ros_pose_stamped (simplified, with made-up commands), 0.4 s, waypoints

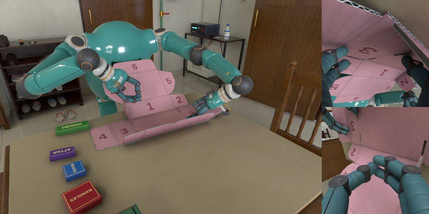R 506 -75 126, -5 70 -71, 0 -71 -70, 0, tips 0 -4 144, 12 4 146, -12 4 147. L 573 151 34, -61 -43 -66, 63 -77 -8, 86, tips 0 52 146, 12 -51 147, -12 -51 147. Base. Camera 1234 -332 475, -80 39 -46, 44 90 0
right_pose: {position: {x: 0.5061, y: -0.0754, z: 0.1261}, orientation: {x: -0.926, y: -0.012, z: 0.022, w: 0.378}}
right_gripper: {position: 0.0000}
right_thumb: {thumb_x: 0.0000, thumb_y: -0.0042, thumb_z: 0.1440}
right_index: {index_x: 0.0115, index_y: 0.0042, index_z: 0.1460}
right_middle: {middle_x: -0.0115, middle_y: 0.0039, middle_z: 0.1465}
left_pose: {position: {x: 0.5727, y: 0.1507, z: 0.0338}, orientation: {x: 0.854, y: 0.321, z: -0.397, w: 0.104}}
left_gripper: {position: 0.0860}
left_thumb: {thumb_x: 0.0000, thumb_y: 0.0521, thumb_z: 0.1460}
left_index: {index_x: 0.0115, index_y: -0.0511, index_z: 0.1469}
left_middle: {middle_x: -0.0115, middle_y: -0.0509, middle_z: 0.1465}
base: {forward: 0.0000, left: 0.0000, turn_left: 0.000}

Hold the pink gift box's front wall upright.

right_pose: {position: {x: 0.5250, y: -0.0890, z: 0.1272}, orientation: {x: -0.921, y: -0.057, z: -0.008, w: 0.385}}
right_thumb: {thumb_x: 0.0000, thumb_y: -0.0043, thumb_z: 0.1437}
right_index: {index_x: 0.0115, index_y: 0.0038, index_z: 0.1459}
right_middle: {middle_x: -0.0115, middle_y: 0.0034, middle_z: 0.1460}
left_pose: {position: {x: 0.5716, y: 0.1513, z: 0.0526}, orientation: {x: 0.854, y: 0.321, z: -0.396, w: 0.101}}
left_gripper: {position: 0.0657}
left_thumb: {thumb_x: 0.0000, thumb_y: 0.0404, thumb_z: 0.1454}
left_index: {index_x: 0.0115, index_y: -0.0400, index_z: 0.1468}
left_middle: {middle_x: -0.0115, middle_y: -0.0389, middle_z: 0.1465}
base: {forward: -0.0001, left: 0.0000, turn_left: 0.000}
